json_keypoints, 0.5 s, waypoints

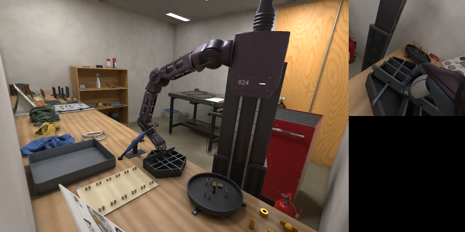R 42 -403 62, -14 18 -97, 35 93 12, 0, tips 12 35 104, 19 46 105, 5 46 105, -8 33 50, -17 32 45. Base. Camera 796 7 521, -87 -40 -27, -43 90 6
{"arm": {"points": [59.3, -424.2, 178.7, 38.8, -412.4, 60.7, 45.7, -393.8, 63.0], "thumb": [12.4, 34.9, 104.0], "index": [18.9, 46.3, 104.9], "middle": [5.1, 45.9, 105.2], "ring": [-8.0, 33.2, 49.8], "little": [-17.0, 31.9, 45.4]}, "base": [0.0, 0.0, 0.000]}

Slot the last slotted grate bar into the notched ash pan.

{"arm": {"points": [57.9, -424.1, 165.0, 38.8, -412.4, 46.6, 45.7, -393.8, 49.1], "thumb": [17.4, 67.0, 84.9], "index": [16.2, 28.9, 96.0], "middle": [4.0, 29.4, 95.3], "ring": [-8.2, 33.4, 49.9], "little": [-17.3, 32.7, 45.2]}, "base": [0.5, 0.2, 0.001]}
